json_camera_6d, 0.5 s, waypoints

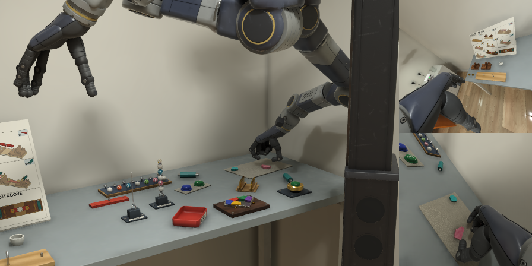R 235 101 1926, 3 97 23, -86 -10 50, 27, tips 16 18 107, 16 76 108, 6 44 74, -10 40 66, -21 39 60. L -245 -77 963, 3 97 23, 96 4 -27, 96, tips 15 12 123, 21 -106 124, 4 -106 125, -13 -107 122, -28 -104 102. Base. Camera 586, -3 -97 -24
{"right": {"position": [0.235, 0.101, 1.926], "rotation": [-0.508, 0.213, -0.835, -0.861, -0.097, 0.499], "gripper": 0.027, "thumb": [0.016, 0.018, 0.107], "index": [0.016, 0.076, 0.108], "middle": [0.006, 0.044, 0.074], "ring": [-0.010, 0.040, 0.066], "little": [-0.021, 0.039, 0.060]}, "left": {"position": [-0.245, -0.077, 0.963], "rotation": [0.274, -0.232, 0.933, 0.961, 0.037, -0.273], "gripper": 0.096, "thumb": [0.015, 0.012, 0.123], "index": [0.021, -0.106, 0.124], "middle": [0.004, -0.106, 0.125], "ring": [-0.013, -0.107, 0.122], "little": [-0.028, -0.104, 0.102]}, "base": [0.000, 0.000, 0.000]}

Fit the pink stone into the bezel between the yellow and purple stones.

{"right": {"position": [0.236, 0.128, 1.932], "rotation": [-0.508, 0.213, -0.835, -0.861, -0.097, 0.499], "gripper": 0.027, "thumb": [0.016, 0.018, 0.107], "index": [0.016, 0.076, 0.108], "middle": [0.006, 0.044, 0.074], "ring": [-0.010, 0.040, 0.065], "little": [-0.021, 0.039, 0.060]}, "left": {"position": [-0.245, -0.077, 0.962], "rotation": [0.274, -0.234, 0.933, 0.961, 0.037, -0.273], "gripper": 0.096, "thumb": [0.015, 0.012, 0.123], "index": [0.021, -0.106, 0.124], "middle": [0.004, -0.106, 0.125], "ring": [-0.013, -0.107, 0.122], "little": [-0.028, -0.104, 0.102]}, "base": [0.000, 0.000, 0.000]}
